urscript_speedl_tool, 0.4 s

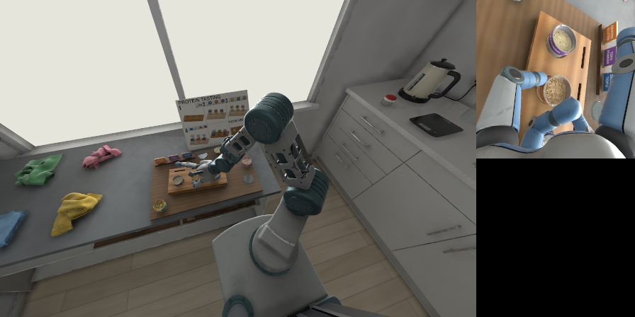R -208 699 424, -62 76 18, 27 -1 96, 46, tips 0 -32 157, 116 0 144, 0 33 160, 23 0 98. Base. Camera 763, 0 79 61, 100 0 0

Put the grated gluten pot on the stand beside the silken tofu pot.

speedl(in_tool([-0.008, 0.000, 0.008, 0.00, 0.00, 0.00]), a=5)
rq_move(205)
set_thumb([0.000, -0.017, 0.002])
set_index([0.000, 0.000, 0.000])
set_middle([0.000, 0.020, 0.003])
set_ring([0.000, 0.000, 0.000])
set_base([0.000, 0.000, 0.000])
